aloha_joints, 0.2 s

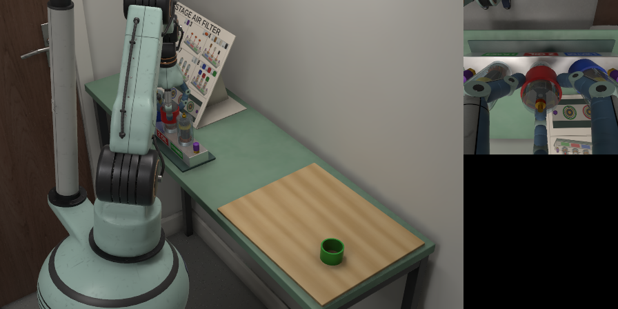R joints -53 30 98 -8 49 -2, 299 410 959, -1 -1 -100, 50 86 -1, 48, tips 0 -31 146, 27 17 146, -29 16 146. Torso joints 283. Base. Camera -465 -1045 1991, 45 67 -59, 83 -56 -1
[-0.924, 0.525, 1.708, -0.138, 0.847, -0.032, 0.34, 0.000, -0.031, 0.146, 0.027, 0.017, 0.146, -0.029, 0.016, 0.146, 0.283, 0.000, 0.000, 0.000]

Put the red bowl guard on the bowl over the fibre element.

[-0.920, 0.560, 1.723, -0.144, 0.795, -0.027, 0.24, 0.000, -0.021, 0.143, 0.015, 0.009, 0.141, -0.015, 0.009, 0.141, 0.283, 0.000, 0.000, 0.000]
